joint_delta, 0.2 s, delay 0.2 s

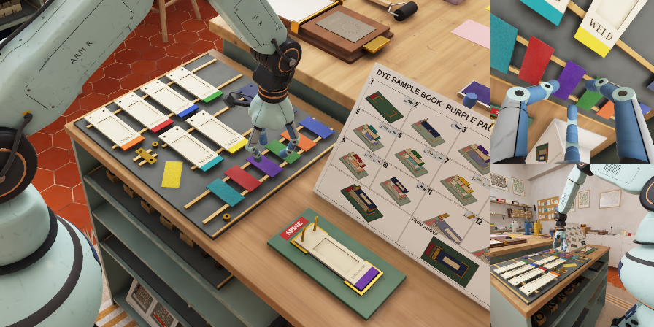R joints 7 44 95 1 35 -9, 521 -68 54, 0 0 -100, 100 1 0, 48, tips 0 -32 147, 28 16 147, -28 16 147. Torso joints 303. Base. Camera -174 -639 880, 53 48 -70, 70 -72 3

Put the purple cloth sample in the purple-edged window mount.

R501518499501483503501t500500500i500500500m500500500 B500500500
